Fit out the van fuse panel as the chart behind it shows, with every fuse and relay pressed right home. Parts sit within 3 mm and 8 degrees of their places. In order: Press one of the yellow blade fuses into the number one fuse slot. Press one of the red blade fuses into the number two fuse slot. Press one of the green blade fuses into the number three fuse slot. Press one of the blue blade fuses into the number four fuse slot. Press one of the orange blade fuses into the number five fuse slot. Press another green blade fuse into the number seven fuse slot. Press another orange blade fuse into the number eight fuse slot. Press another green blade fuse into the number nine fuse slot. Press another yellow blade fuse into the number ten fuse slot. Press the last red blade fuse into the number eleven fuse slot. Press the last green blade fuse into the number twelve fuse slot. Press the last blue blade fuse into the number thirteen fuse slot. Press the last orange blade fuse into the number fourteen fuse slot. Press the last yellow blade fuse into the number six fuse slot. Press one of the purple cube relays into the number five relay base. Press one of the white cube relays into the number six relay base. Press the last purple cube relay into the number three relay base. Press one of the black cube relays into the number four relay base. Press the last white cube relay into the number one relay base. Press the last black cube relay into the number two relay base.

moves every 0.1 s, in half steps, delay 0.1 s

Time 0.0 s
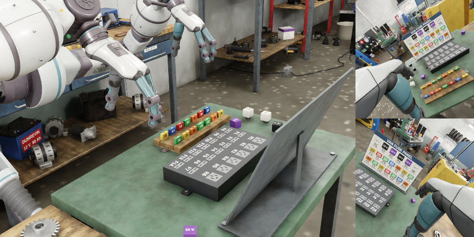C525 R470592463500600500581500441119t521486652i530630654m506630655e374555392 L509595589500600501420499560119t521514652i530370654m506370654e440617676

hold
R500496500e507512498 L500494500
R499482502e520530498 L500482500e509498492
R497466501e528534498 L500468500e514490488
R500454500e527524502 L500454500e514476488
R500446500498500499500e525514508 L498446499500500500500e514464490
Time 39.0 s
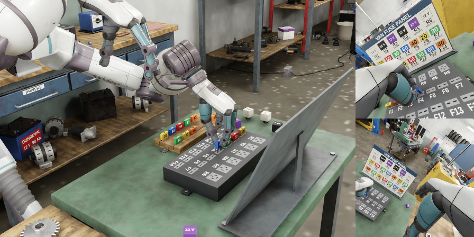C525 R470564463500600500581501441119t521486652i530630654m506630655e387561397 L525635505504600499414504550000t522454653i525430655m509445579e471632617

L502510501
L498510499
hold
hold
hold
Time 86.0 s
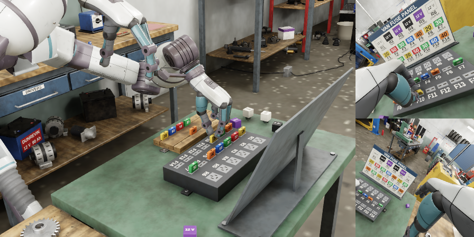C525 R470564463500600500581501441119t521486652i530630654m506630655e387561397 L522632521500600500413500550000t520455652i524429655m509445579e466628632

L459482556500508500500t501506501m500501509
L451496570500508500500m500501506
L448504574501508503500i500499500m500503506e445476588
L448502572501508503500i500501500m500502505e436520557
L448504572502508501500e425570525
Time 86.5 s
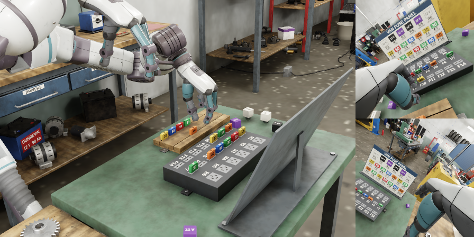C525 R470564463500600500581500441119t521486652i530630654m506630655e387561397 L510629536500600501417500556007t521461653i523421655m509447587e454624651

L447508576502508501500e417574524
L449516574502508501500m500499502e416554532
L457530564502508501500e419542531
L469544545m500499502e429540520
L485546520503504503500m500499501e453528508
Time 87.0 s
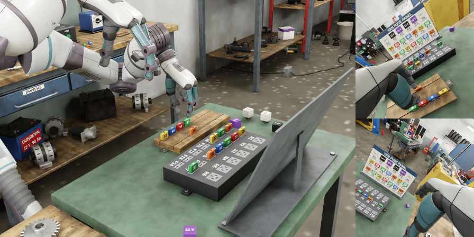C525 R470564463500600500581501441119t521486652i530630654m506630655e387561397 L498633554501600500422501562006t521462653i523422655m509447592e432640658

L496542505
L502534501
L500526500
L500518500
L500512500
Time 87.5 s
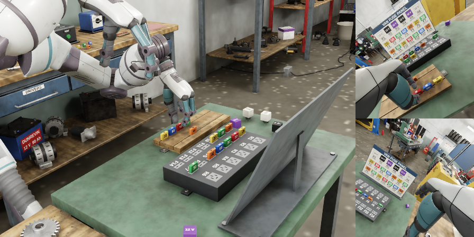C525 R470564463500600500581501441119t521486652i530630654m506630655e387561397 L496642555500600502423499563007t521462653i523422655m509446592e427643658

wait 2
L500500500
hold
Lt500498500i500502500
Lt501496500i501505500
hold
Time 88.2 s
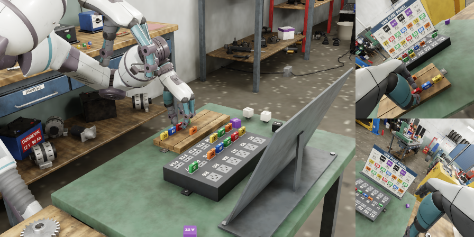C525 R470564463500600500581501441119t521486652i530630654m506630655e387561397 L496643555500600502422499563005t521461653i524423655m509446592e426644658

Lt500497500i500505500
Lt500497500i500505500
Li500505500
Lt500497500i501505500
Li501504498
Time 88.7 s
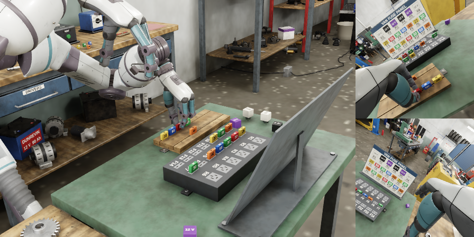C525 R470564463500600500581501441119t521486652i530630654m506630655e387561397 L496643555500600502422499563000t521457653i524430655m509446592e426644658

Lt501491497i502510496m500500497
Lt502485495i503515494m500501496
L498494499
L498476499t501486495i502516494m500500496
L501454498498498499500m500500496
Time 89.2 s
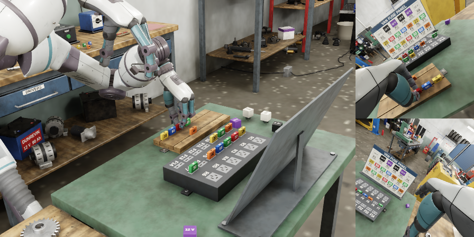C525 R470564463500600500581501441119t521486652i530630654m506630655e387561397 L496641555500600502422499563000t522455652i525431655m509447588e427643658

L504434495498496499500m500500496
L509428480500494500500t503486496m500500496
L520440450500494500500
L529460427498494499500m500500496
L533480420498494499500e584438472
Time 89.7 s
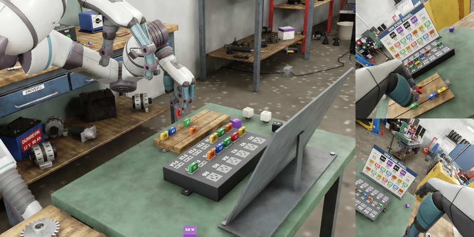C525 R470564463500600500581500441119t521486652i530630654m506630655e387561397 L499627548501600501420500560000t520455652i525431655m509447583e446631654

L533494420498494499500m500499498e575444467
L533500422498494499500e567464454
L533502422496494499500m500498499e555504433
L533502420496494499500
L533502416496494499500
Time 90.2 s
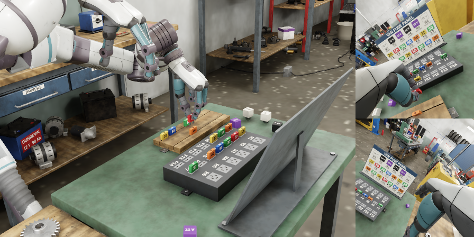C525 R470564463500600500581500441119t521486652i530630654m506630655e387561397 L509626526501600500416501554000t520454652i525431655m509445579e463625639

L532504418499494497500
L525512434499496497500
L515520459
L508526482499498497500
L502526494
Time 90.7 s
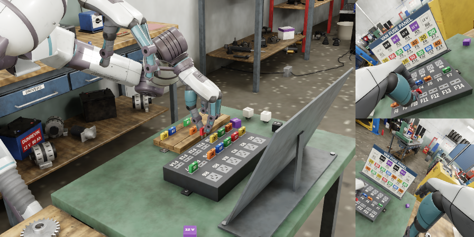C525 R470564463500600500581501441119t521486652i530630654m506630655e387561397 L515629512501600500414501551000t520454652i525431655m509445579e469631624

L498522499498500499500
L499516502
Lt505486496m500499499
L500502500
hold
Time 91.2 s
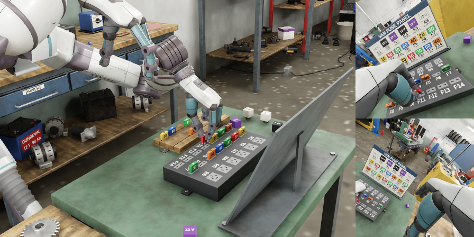C525 R470564463500600500581501441119t521486652i530630654m506630655e387561397 L515633512502600499414502551000t521455653i525431655m509444579e467632625

hold
L501500498
L503502499499502502500
L503502499
L503504499
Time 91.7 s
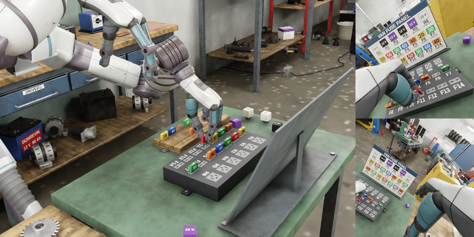C525 R470564463500600500581501441119t521486652i530630654m506630655e387561397 L515633512501600499414502552000t521455653i525431655m509444578e467632625

L503506499
L504508501
L504508501
L502508501
L500510500
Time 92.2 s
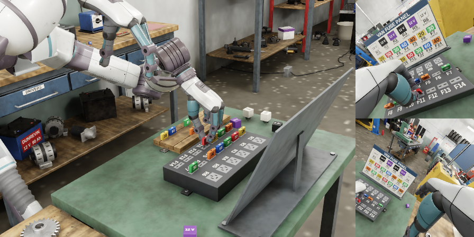C525 R470564463500600500581501441119t521486652i530630654m506630655e387561397 L516635512501600499414502552000t521455653i525431655m509444578e467633625

L498510499
hold
hold
hold
L500516500t506475490i505526489m500501502
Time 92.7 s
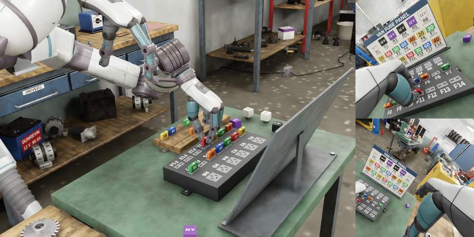C525 R470564463500600500581500441119t521486652i530630654m506630655e387561397 L516635512501600499414502552000t521455653i525431655m509444578e467633626

L500524500t508460480i508539478
L500526500t508457477i509542475m500500501
L500530500501500503500i510543475m500500499
L501536498t506459478i509544474
L501538498t507459478
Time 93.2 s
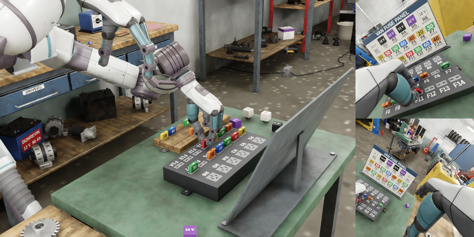C525 R469564463500600500581500441119t521486652i530630654m506630655e387561397 L516638512501600498414502551000t521453652i525432655m509444579e465634626

L500536500
hold
L503524499
L503512499
L503504499
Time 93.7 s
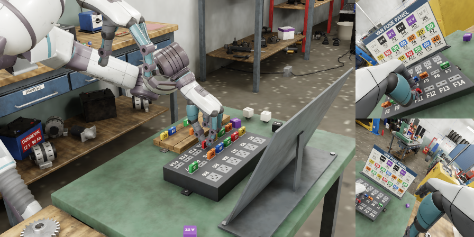C525 R469564463500600500581500441119t521486652i530630654m506630655e387561397 L516637512501600498414502551000t521453652i525431655m509445579e465634626

L501498498
L500496500
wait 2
L500498500t503478491i504524489
L500500500t501500500i500501500
Lt500501500i499500500
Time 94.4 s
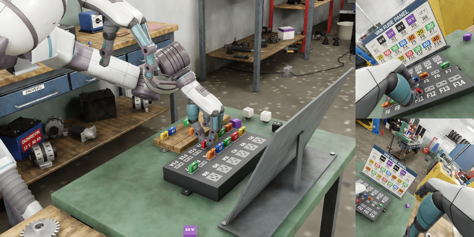C525 R470564463500600500581501441119t521486652i530630654m506630655e387561397 L516637512501600499414501551000t521453652i526431655m509445579e466634626

L501496498i498499500
L501480498t500499499
L499462504t500500499i500499499
L493458529500504500500t500503499i500495499m500500501
L486468558t500506501i499493500m500500502
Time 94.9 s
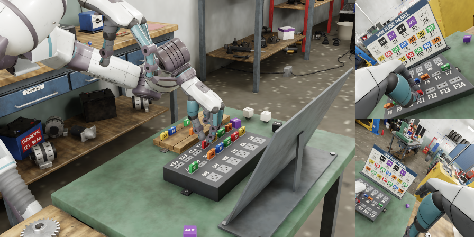C525 R470564463500600500581501441119t521486652i530630654m506630655e387561397 L516632512501600499414501552000t521455652i525430655m509445579e467631627

L481484582502506501500m500501509
L478496591502506501500m500501506
L478502591502506501500t500502501m500503506
L480502584502506501500i500499500m500502505e441494576
L481502580502506501500e434546538
